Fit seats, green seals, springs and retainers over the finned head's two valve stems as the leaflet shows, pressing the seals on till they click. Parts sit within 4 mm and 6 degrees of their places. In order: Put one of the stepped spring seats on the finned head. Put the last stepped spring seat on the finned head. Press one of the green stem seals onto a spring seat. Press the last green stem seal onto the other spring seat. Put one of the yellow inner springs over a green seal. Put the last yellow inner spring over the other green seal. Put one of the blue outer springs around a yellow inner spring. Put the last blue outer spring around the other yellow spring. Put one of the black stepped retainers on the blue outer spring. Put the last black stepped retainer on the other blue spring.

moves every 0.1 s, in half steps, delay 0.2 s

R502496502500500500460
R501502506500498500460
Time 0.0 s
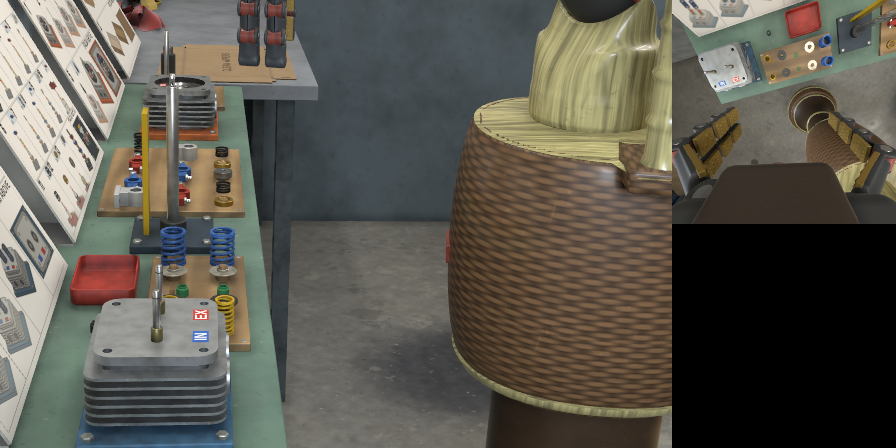C520 R490557527501600500511500599132e566435576

R496512514500494500460
R488530529500486500500
R481544540500476500460
R478552546500470502460
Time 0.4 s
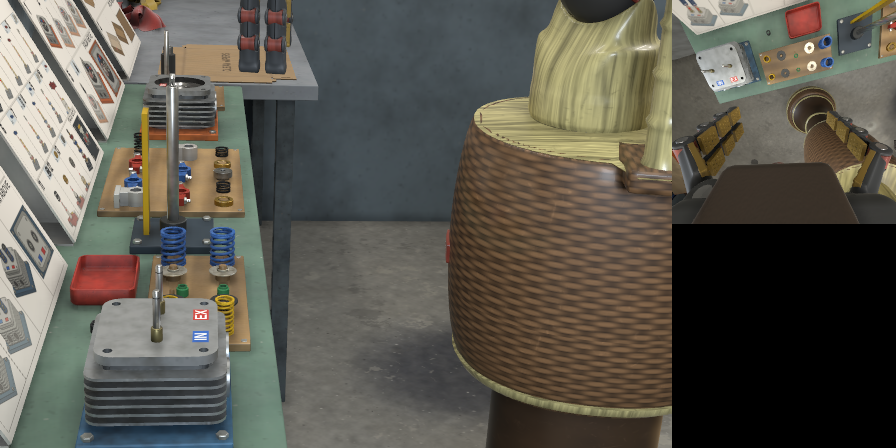C520 R489559529501600500508500600125e565435576

R480550546500466502460
R482548544500464502460
R483544540500464502460
R483544538502464502460
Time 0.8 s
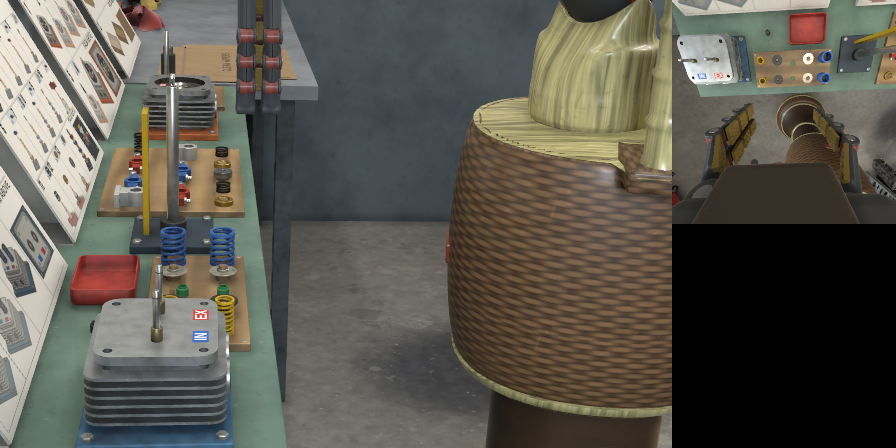C520 R485569538501600500486500599089e559437575

R483542536502464502468
R486544535500464500500
R488546533500464500500
R488548533500464502500
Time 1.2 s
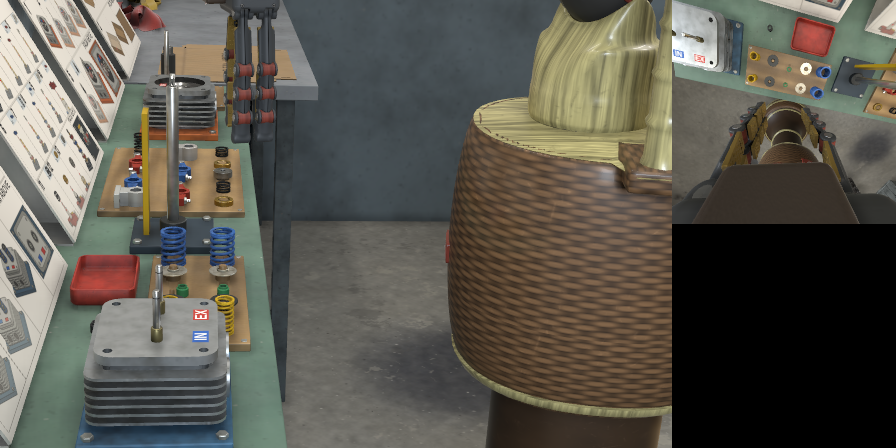C520 R481579545501600500461500592053e553440575

R486550531500464502500
R488558529500464502500
R488564529502464502500
R491572527502468502500
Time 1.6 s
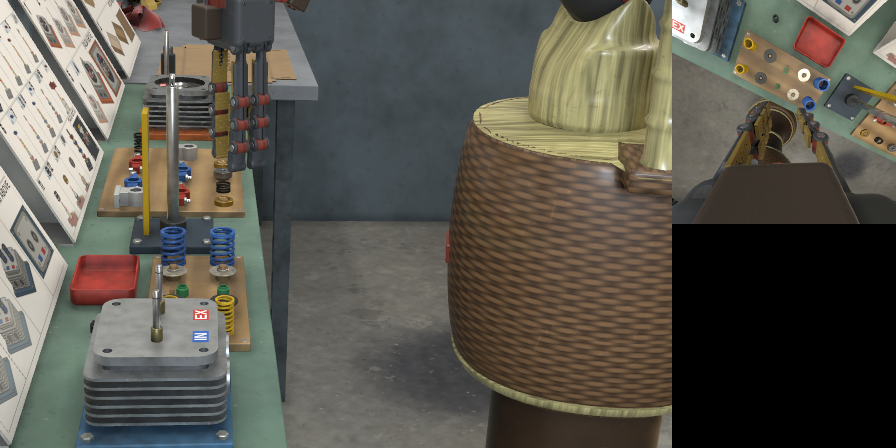C520 R478588550501600500441501581043e545444575

R493578521500474502500
R496574516500482502500
R499560510
R501538504
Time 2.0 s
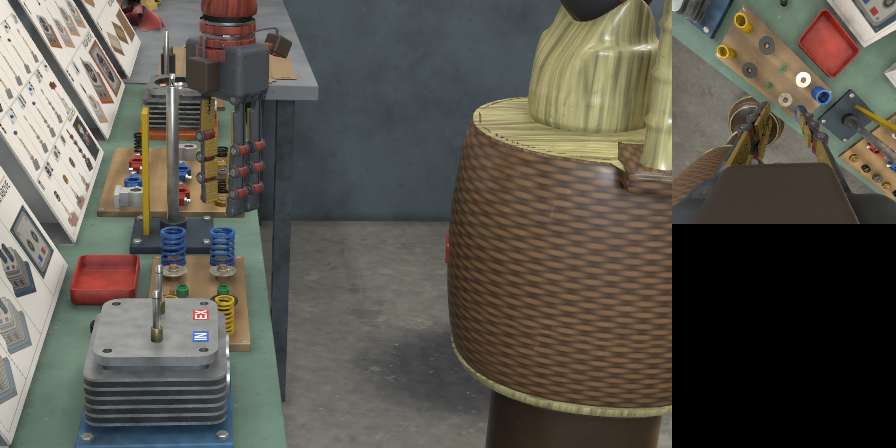C520 R475606556501600500423501564043e535451574

R502518502
R502506502
hold
hold
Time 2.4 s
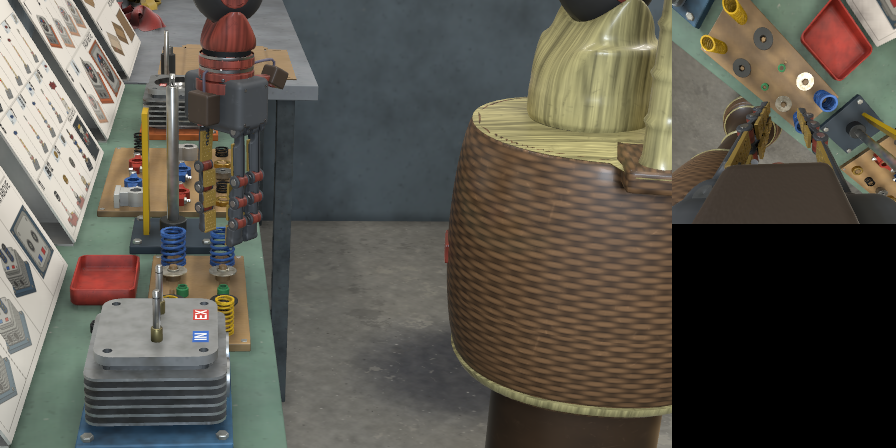C520 R475614556500600500422500562043e529456573

hold
R502496500
hold
R504496500
R504494502
R504494502
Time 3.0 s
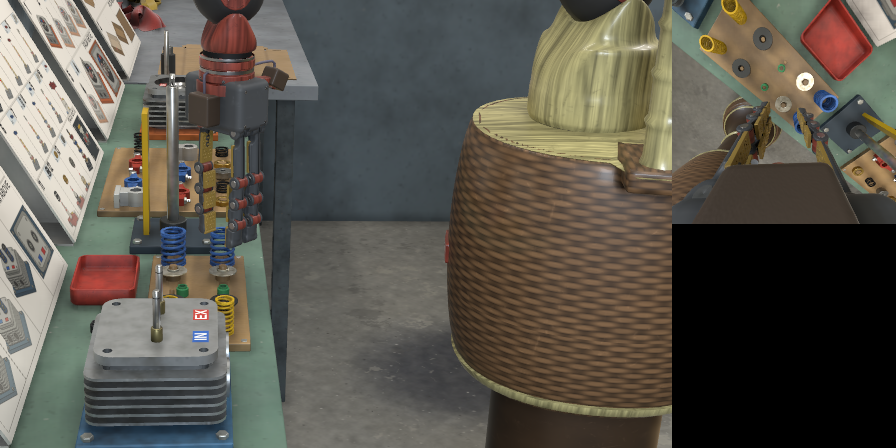C520 R475614556500600500422500562043e528457572

hold
hold
hold
R502512498
R500528498
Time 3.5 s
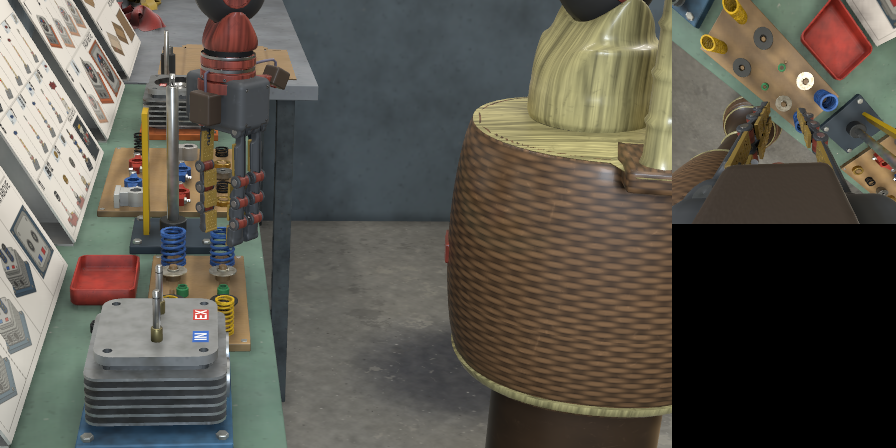C520 R475613556500600500422500562043e529456573

R502544498
R502548500
R504540502
R502524502
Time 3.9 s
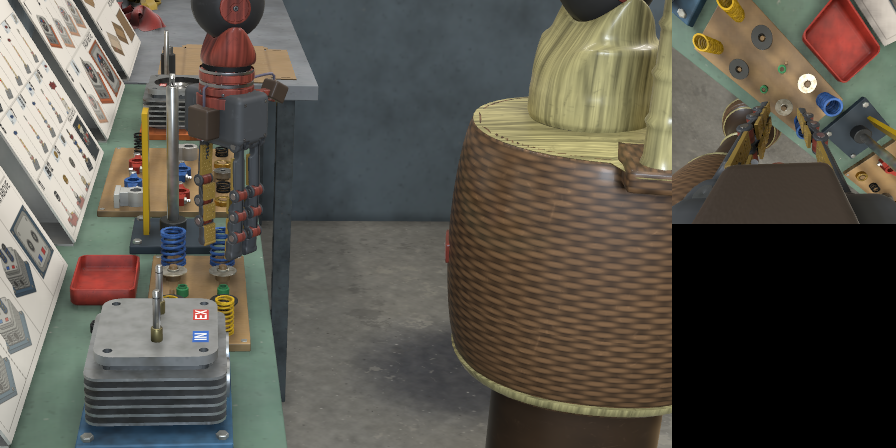C520 R475619556500600500422500562043e525460571

hold
hold
hold
R502498502500500500485
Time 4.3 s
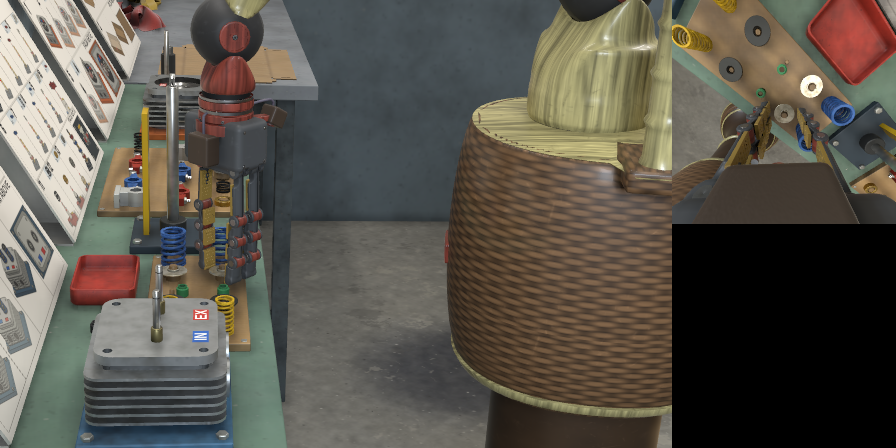C520 R475625556500600500422500562043e521464570

hold
hold
hold
R504496500
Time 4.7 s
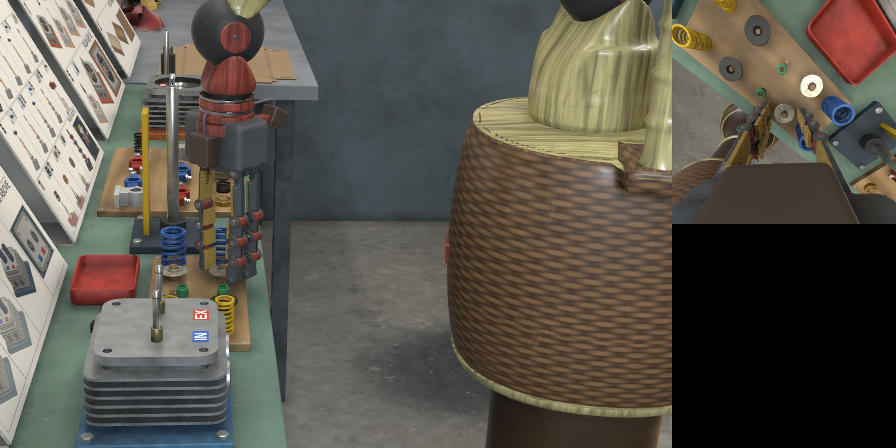C520 R475626556500600500422500562043e521464570

hold
hold
hold
hold
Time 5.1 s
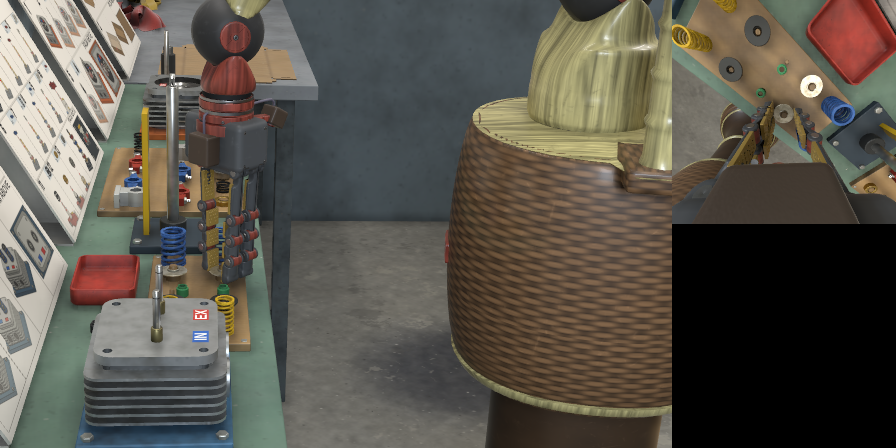C520 R475625556500600500422500562032e521464570

R504496502500500500495
hold
hold
hold
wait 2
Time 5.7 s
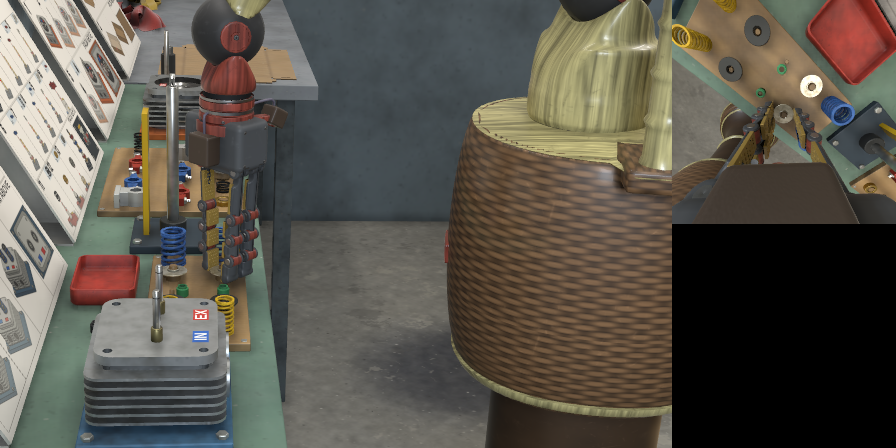C520 R475625556500600500422500562031e521464570

R502482500
R502464500
R502434500
R502414500
R500396498
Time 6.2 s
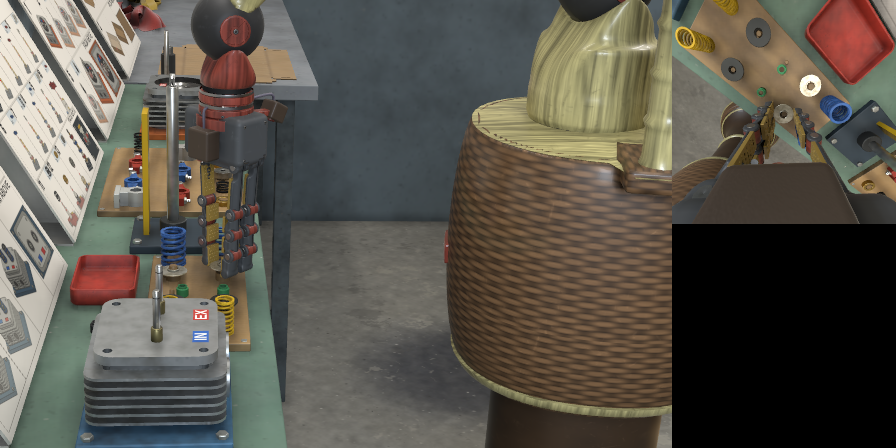C520 R475623556500600500422500562031e523462570

R499392490
R496398465
R495414439
R492442414
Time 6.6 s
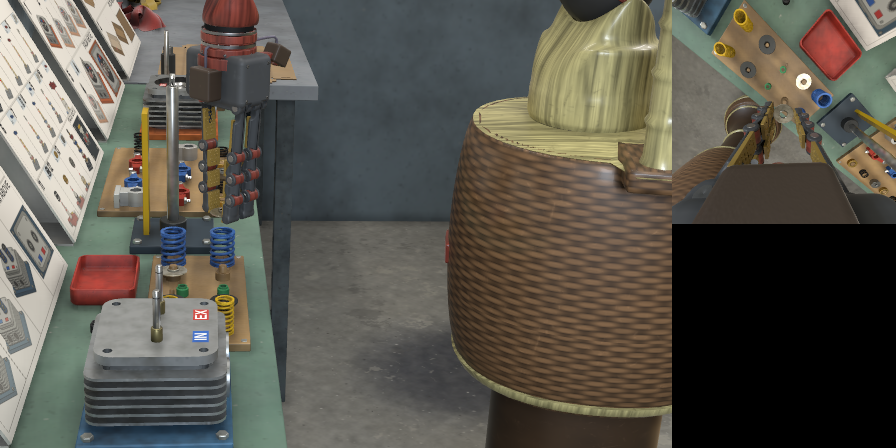C520 R475604555499600500422499562031e535451574

R490468398
R489488390
R490494388
R493496390496500500500
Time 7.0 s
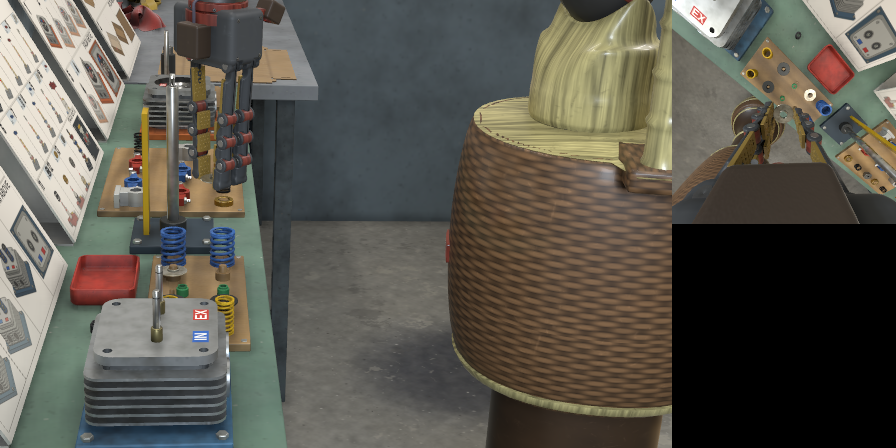C520 R473591539500600501422499562031e540448568

R493496390
R493496390
R492498388
R491498390
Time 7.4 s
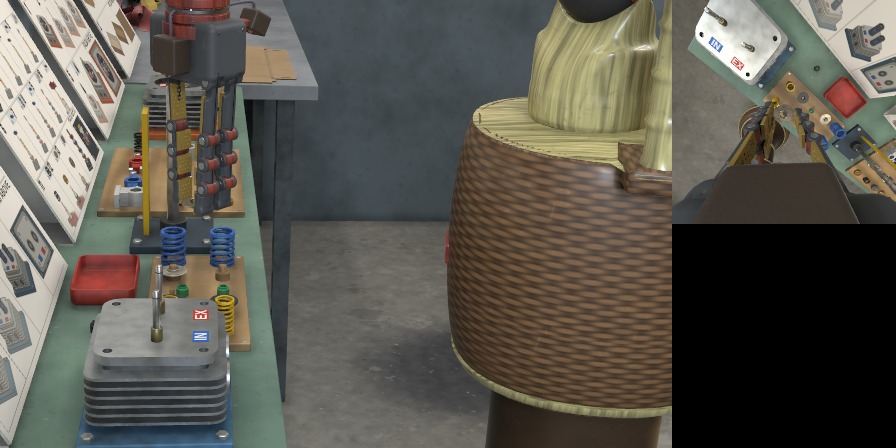C520 R471591516500600501422500562031e537452558

R491498390
R493498392
R494502399
R496508419
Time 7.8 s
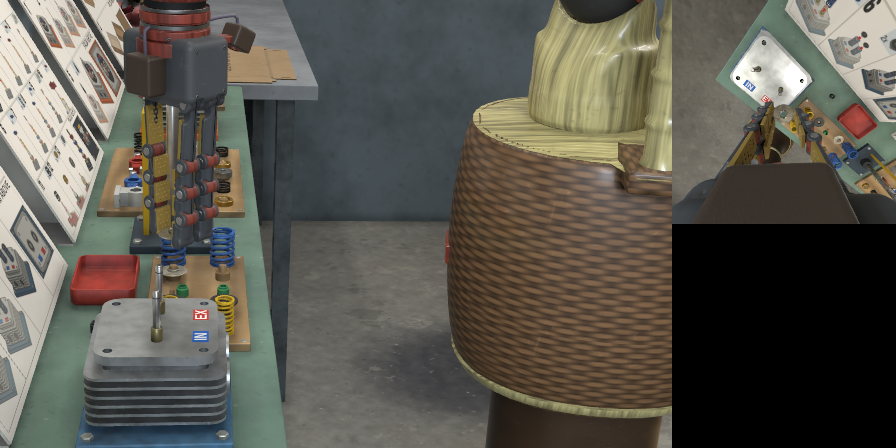C520 R469591493501600501422500562031e534459546

R496514447
R499514476
R501508494
R502502502
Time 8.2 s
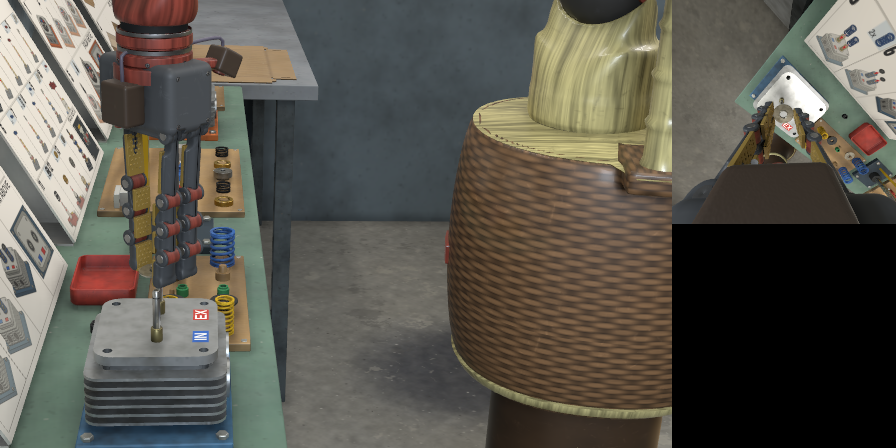C520 R467593476501600501422500562031e531466536

R504500502
R502500502
hold
R502498502
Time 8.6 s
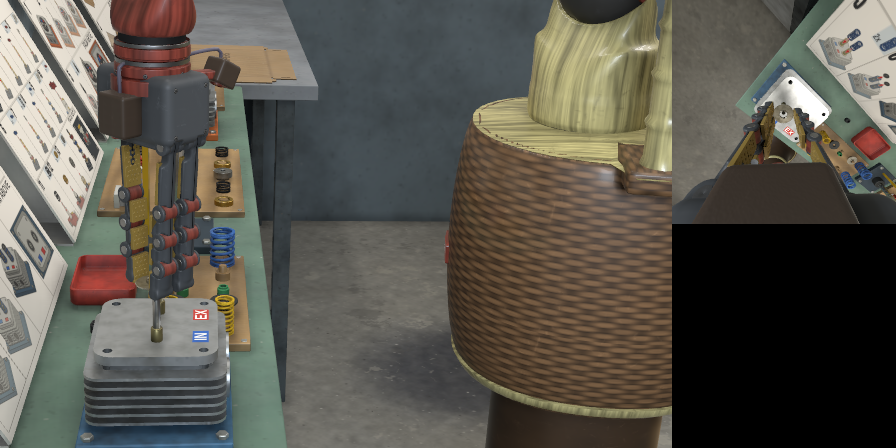C520 R467595475500600500422500562031e530467535

hold
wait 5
R503500504
R505504507
R505512507
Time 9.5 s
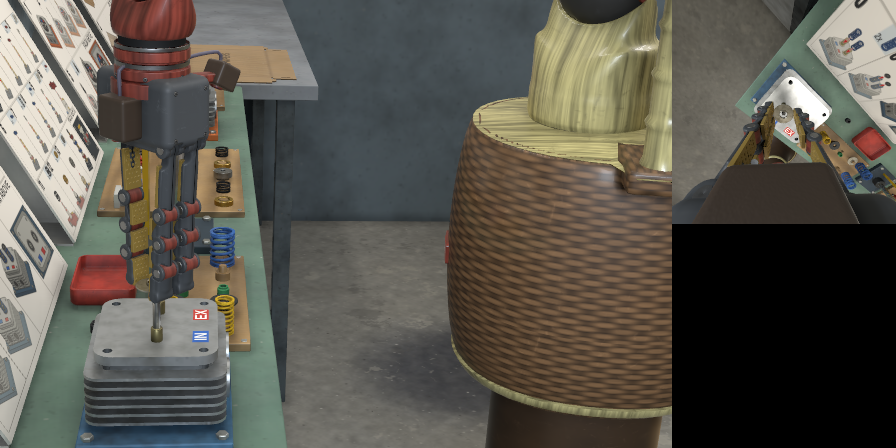C520 R467595475500600500422500562031e530468535

R504518502
R502526502
R502530502
R504528502
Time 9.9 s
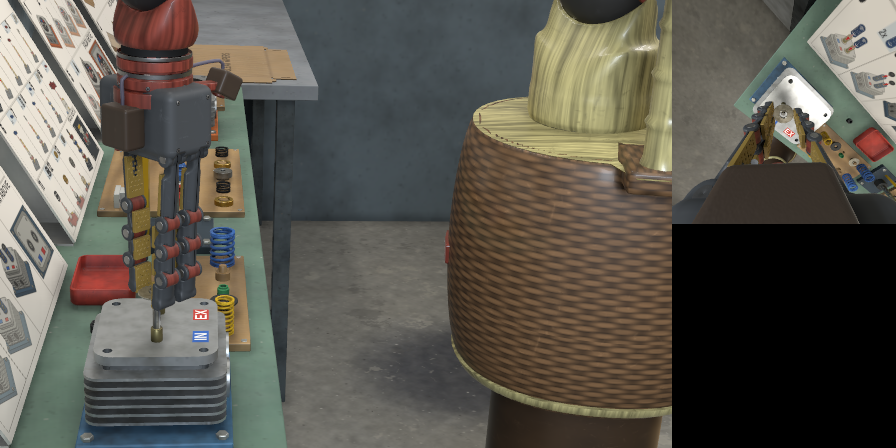C520 R467598475500600500422500562031e530469534

R504522502
R502516502
R502514502
R502510500
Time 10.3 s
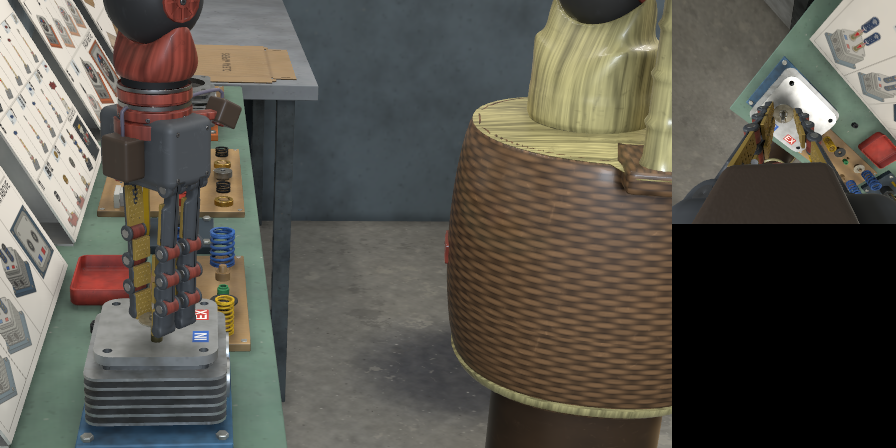C520 R467605475500600500422500562031e528472533

R504508502
R504504502
R502500502
hold
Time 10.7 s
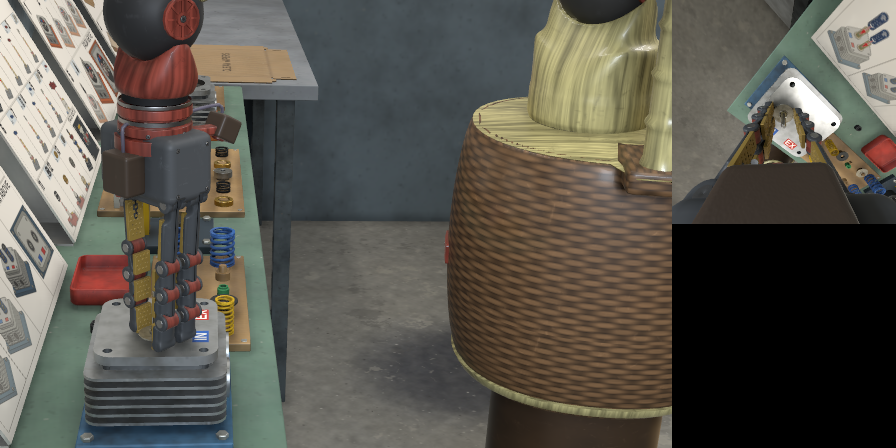C520 R467608475500600500422500562031e527474532

hold
R502496502500500500512
hold
hold
hold
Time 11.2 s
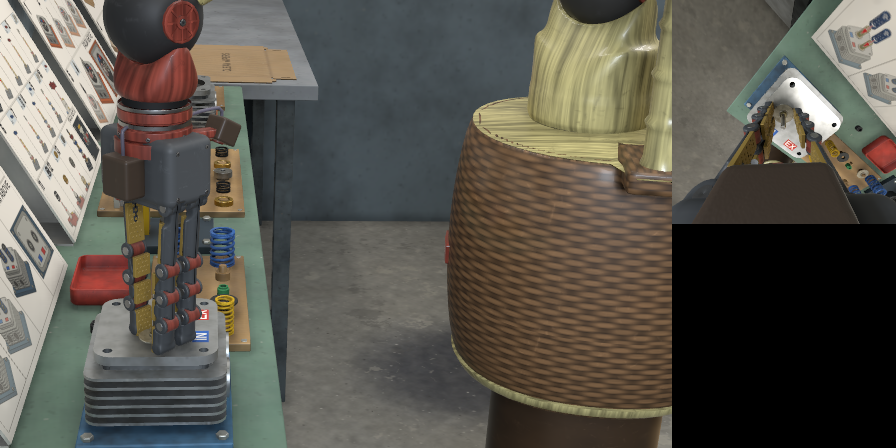C520 R467608475501600500422500562031e527474532

hold
hold
hold
hold
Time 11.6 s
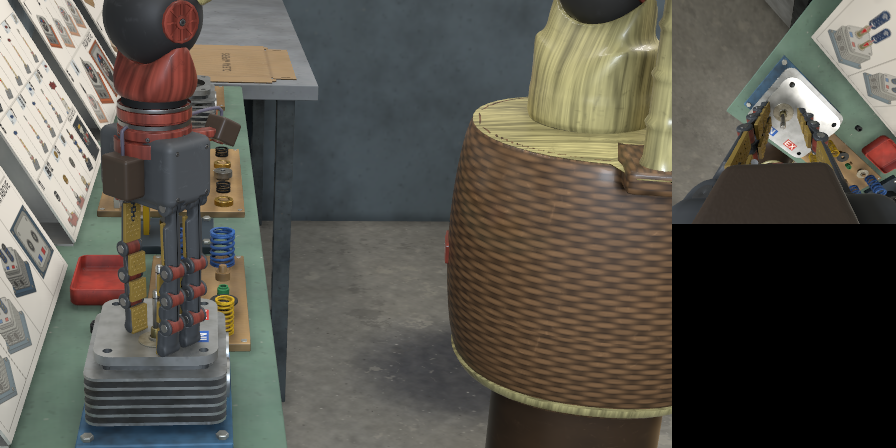C520 R467608475501600500422500562043e527474532

R504480502
R504456502
R502422502
R501406510
R497420542500498500500
R494452582500496500500
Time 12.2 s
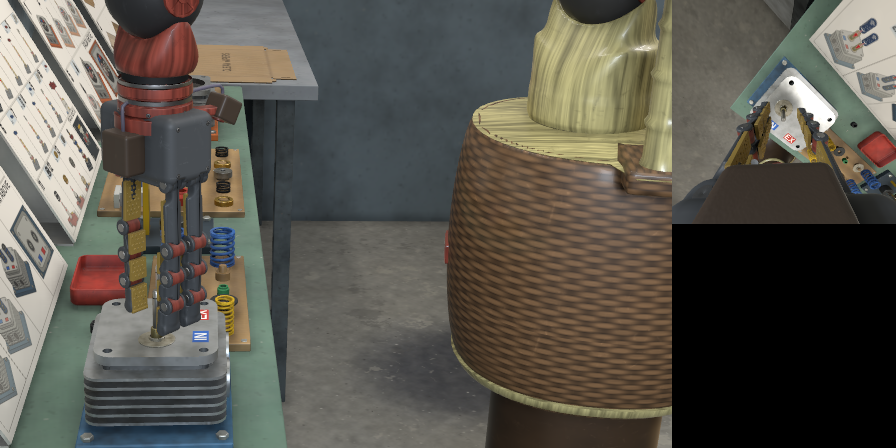C520 R467603475500600500422500562043e529470534

R491480608500496500500
R490490612500496500500
R492496612502494500500
R492496612502492500500
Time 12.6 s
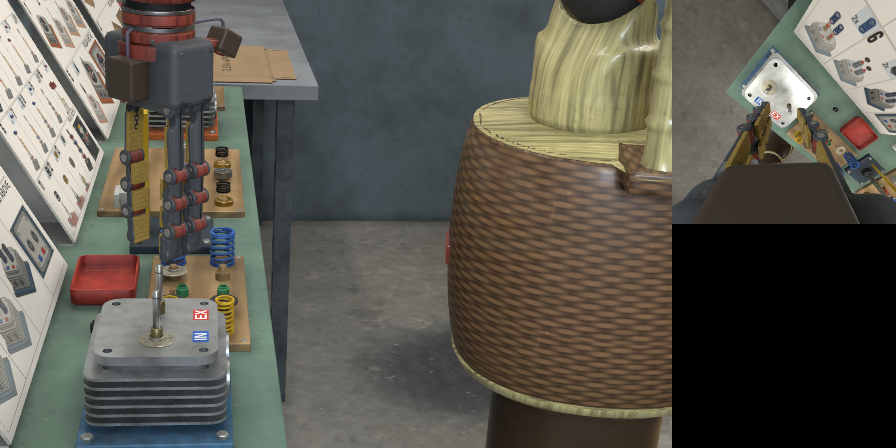C520 R466590489500600499420500561043e533460544

R492496614502492500500
R492496614502492500500
R492498614502492500500
R490496614502492500500
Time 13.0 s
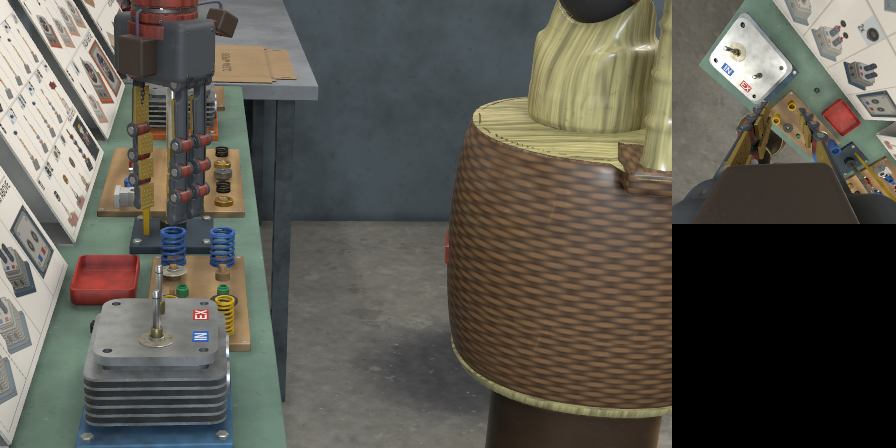C520 R464590509500600499418500557043e533455556

R490498612502494500500
R493508610502494500500
R494526600502494500500
R495548588502494500500
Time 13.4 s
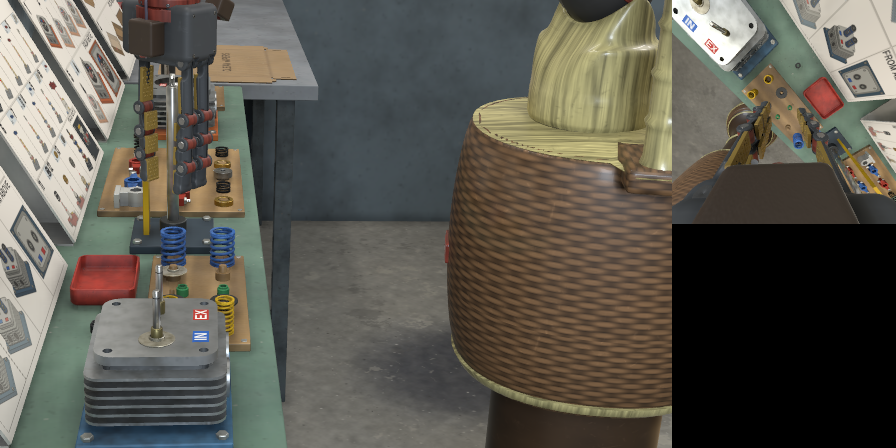C520 R462590535500600499415501552043e534452567

R494568562502496500500
R499582538502496500500
R502578518
R503564508
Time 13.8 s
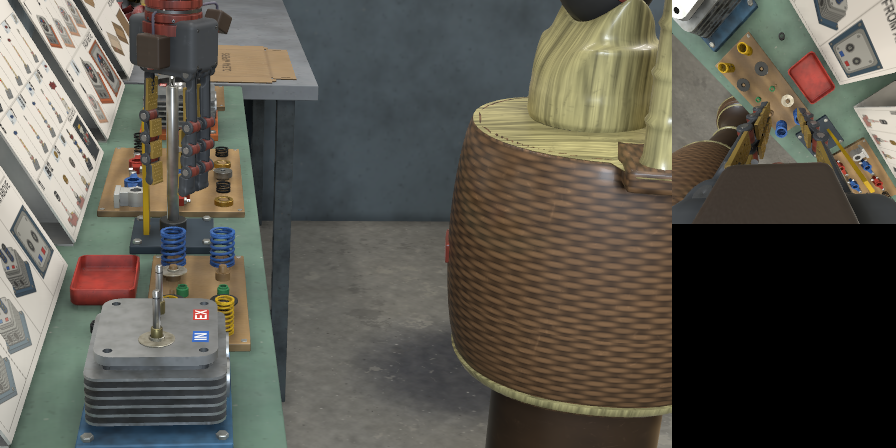C520 R460597551500600499413501549043e529454573

R502536502
R504516500
R504502500
R504500500
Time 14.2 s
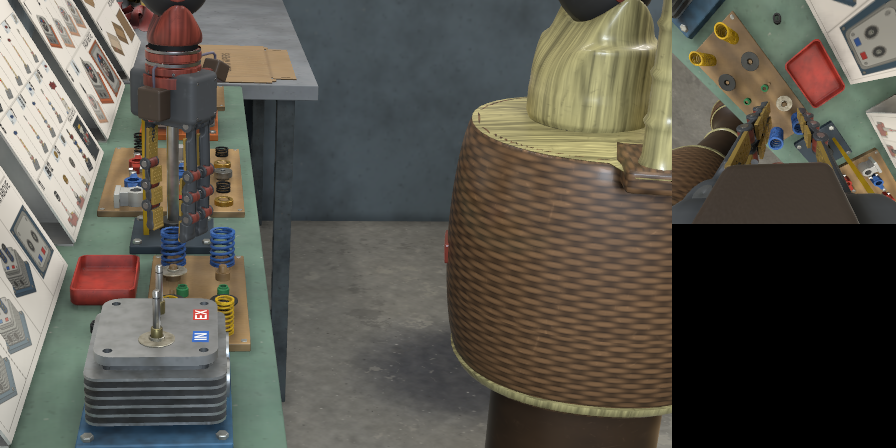C520 R460613554501600500412501548043e522461572

hold
R500498502
hold
hold
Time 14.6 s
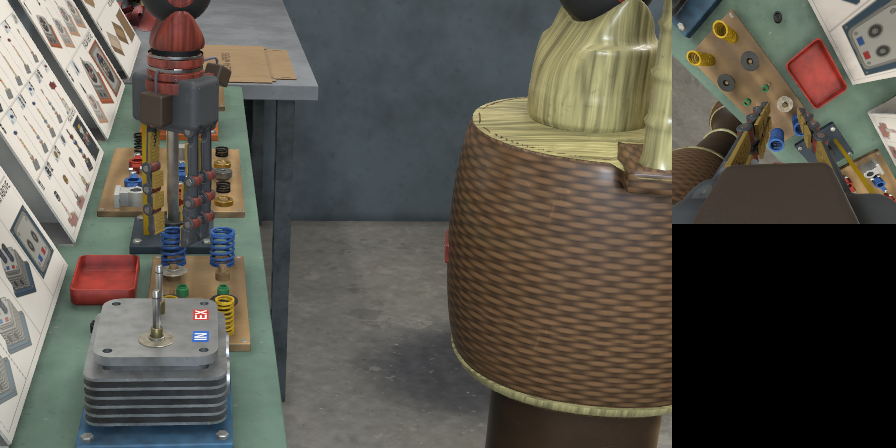C520 R460614554500600500412500548043e522462572

R500512502
R500528502
R500546502
R500548502
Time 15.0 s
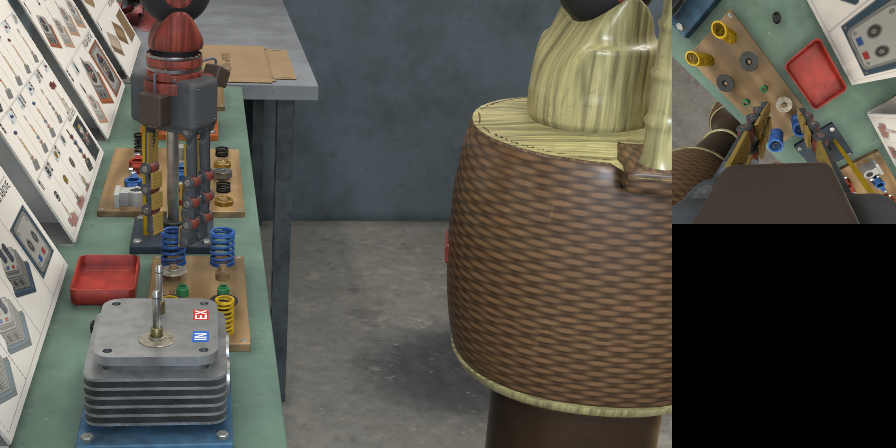C520 R460614554500600500412500548043e521462572

R502538502
R504522500
R504508500
hold
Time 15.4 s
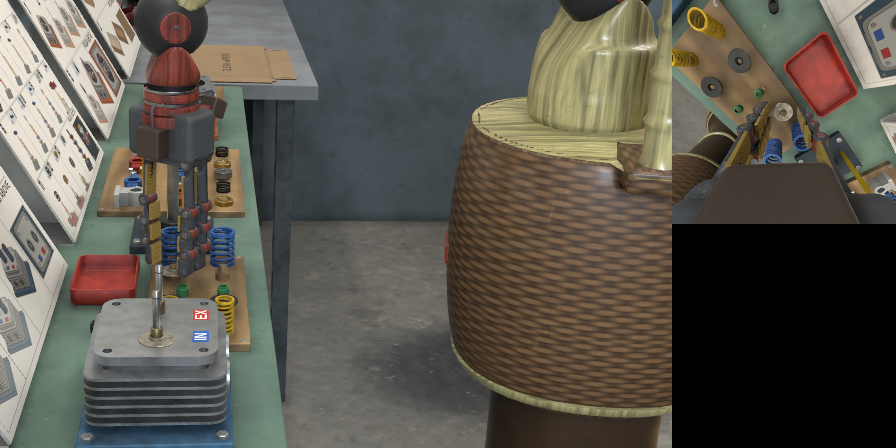C520 R459623554500600500412500548043e516468570

hold
R502496502500500500485
hold
hold
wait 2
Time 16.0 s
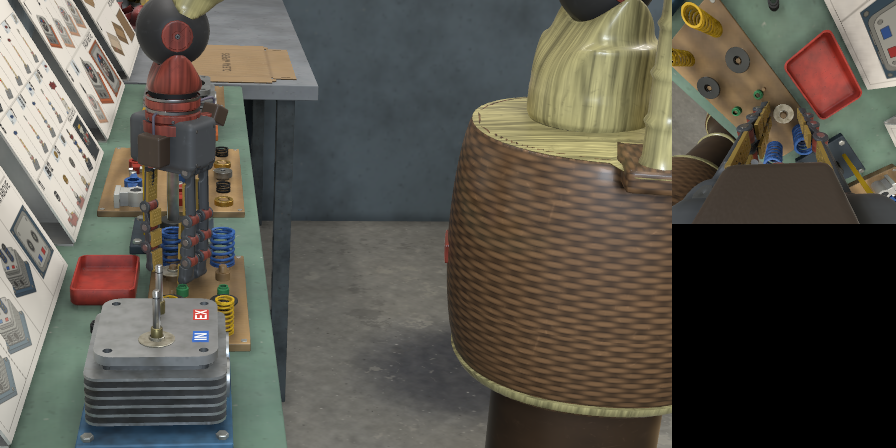C520 R459626554500600500412500548043e515469570

hold
hold
hold
R502496502500500500495
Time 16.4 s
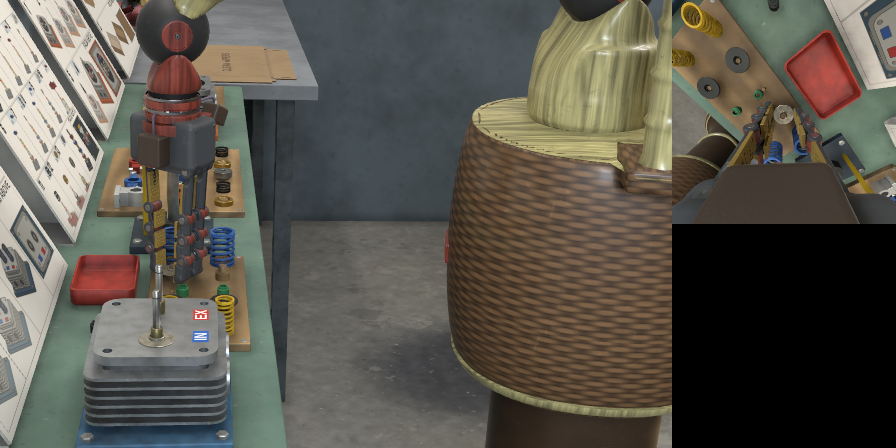C520 R459626554500600500412500548032e515469570

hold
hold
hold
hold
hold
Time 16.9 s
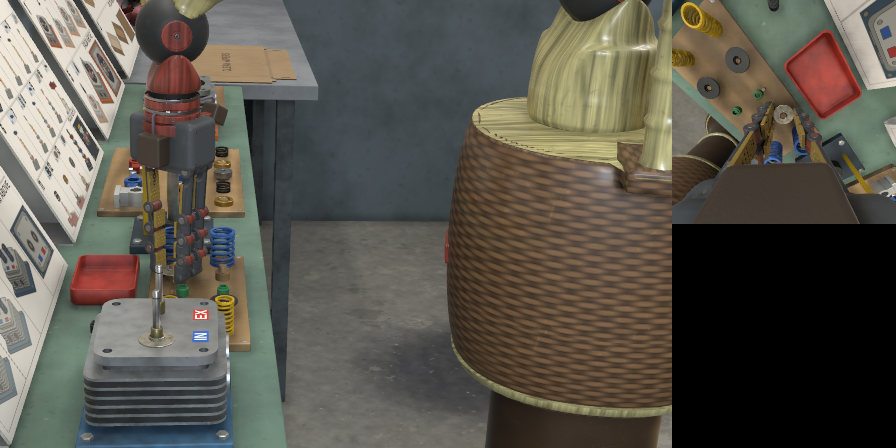C520 R459626554500600500412500548031e515469570

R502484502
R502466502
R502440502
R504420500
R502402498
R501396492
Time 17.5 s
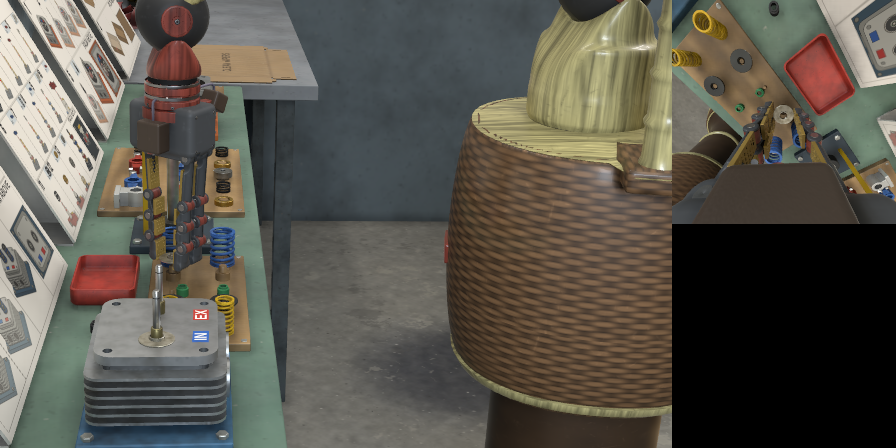C520 R459620554500600500412500548032e518466571

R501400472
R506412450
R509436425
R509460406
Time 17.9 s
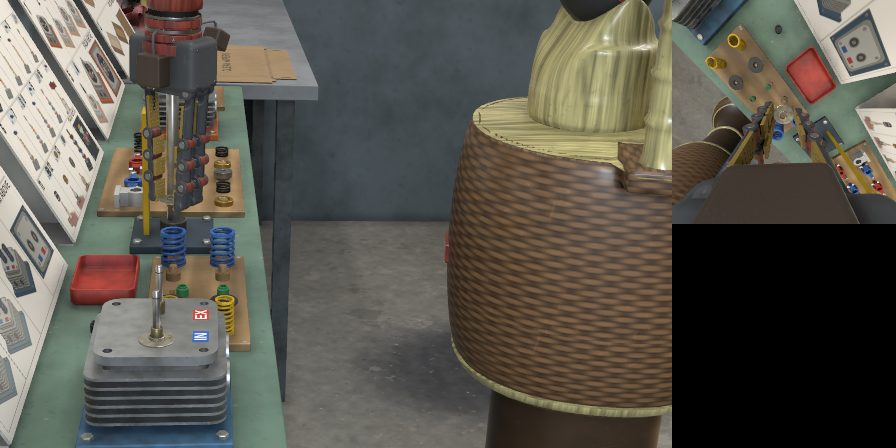C520 R460602553500600500412500548032e529455573

R511482397
R513494397
R513496397
R515498397
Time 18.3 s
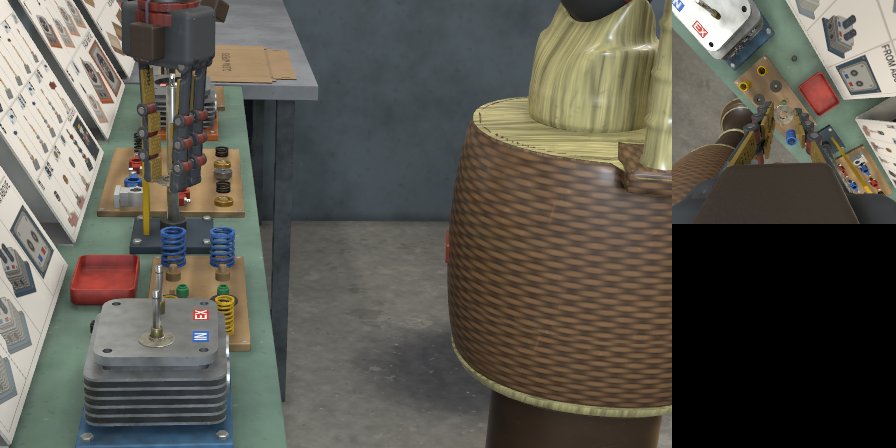C520 R461591534500600501412500548031e533453566

R513496395
R513498395
R513498397
R512500403
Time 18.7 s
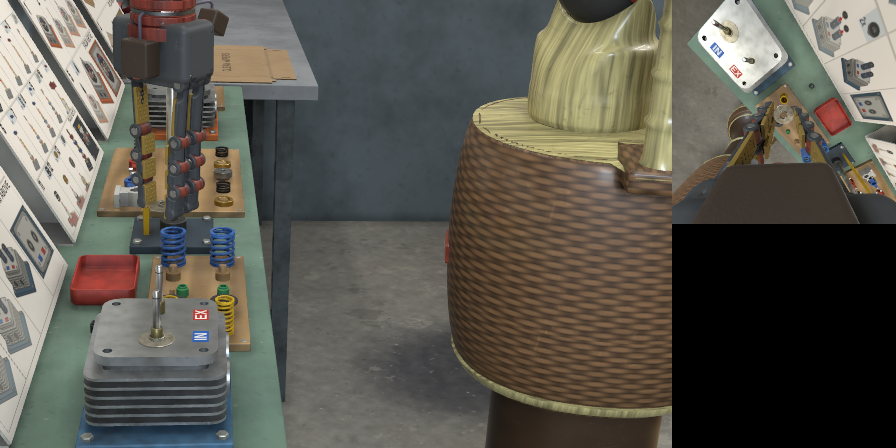C520 R463591513500600501412500548031e532456555

R509508425
R508516451
R505514478
R502508496
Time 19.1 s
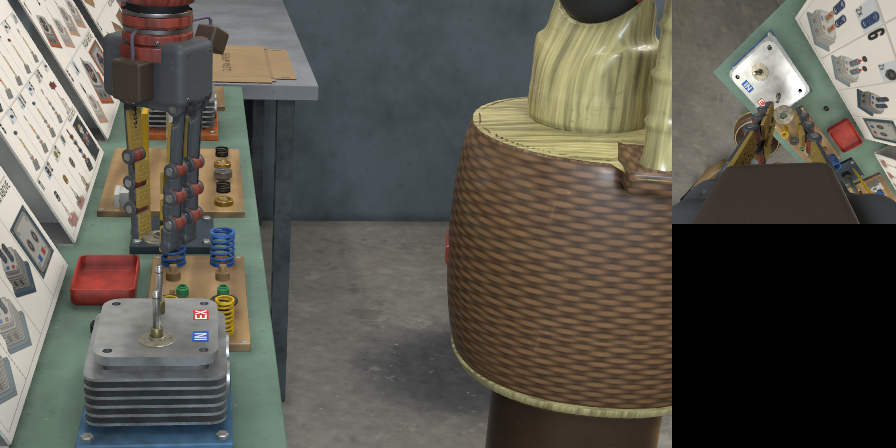C520 R465592493500600501412500548031e532461545

R502502502
R502502502
R502500500
hold
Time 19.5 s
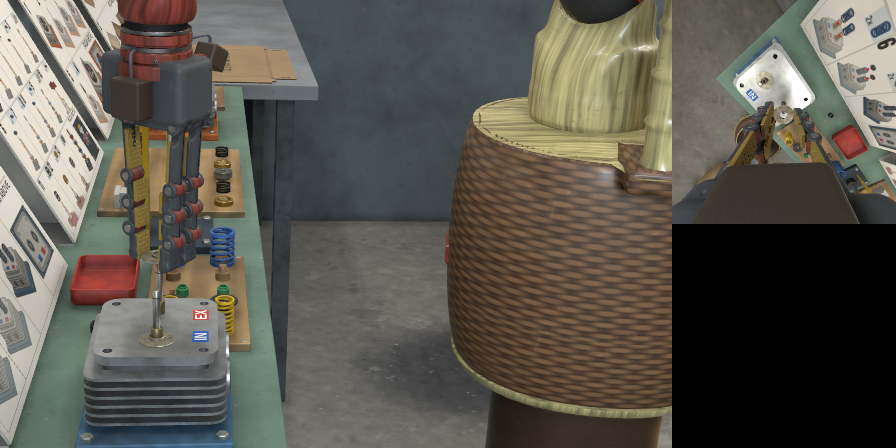C520 R466595490500600500412500548031e531463543

R504498502
hold
hold
R502496502
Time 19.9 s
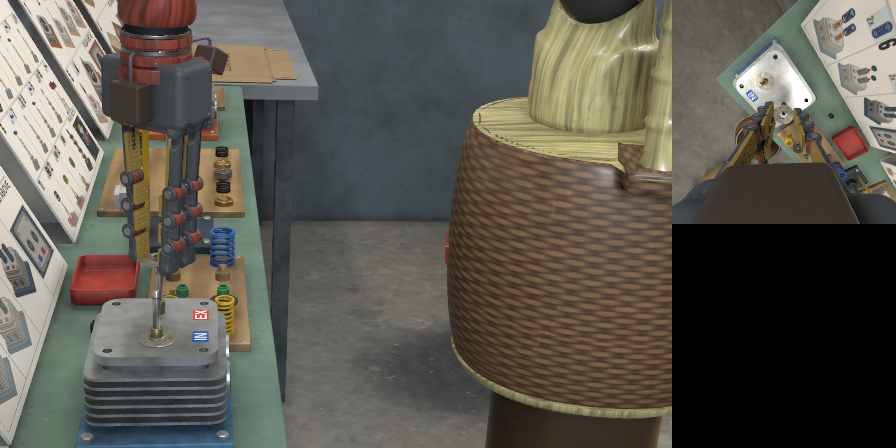C520 R465596489500600500412500548031e531464543

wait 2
R502500502
R502504502
R502512502
R504518502
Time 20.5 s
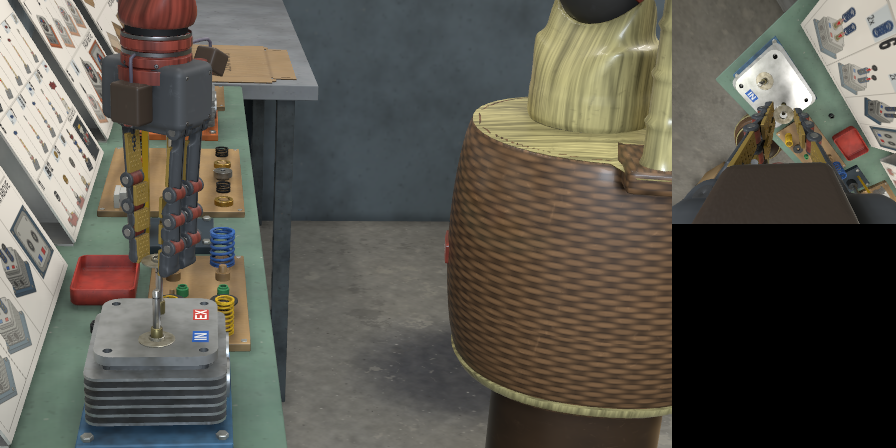C520 R465596490500600500412500548031e530464543

R504526502
R504528502
R502526502
R502522502
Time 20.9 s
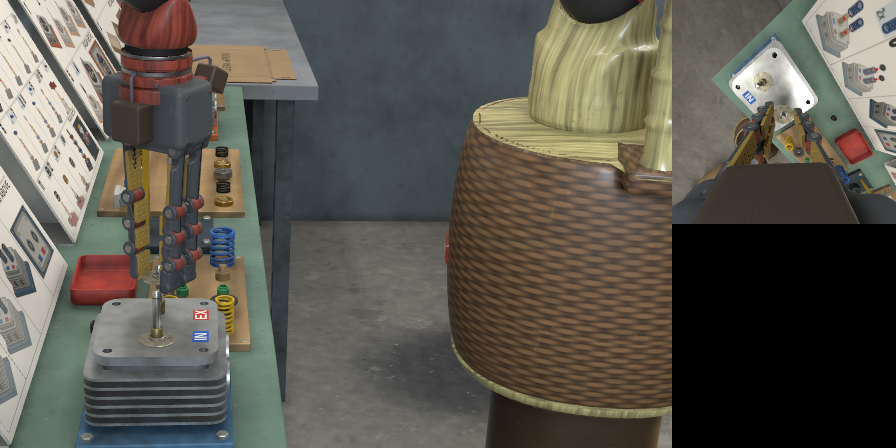C520 R466600490500600500412500548031e529466542

R502518502
R502514502
R502508500
R504506502
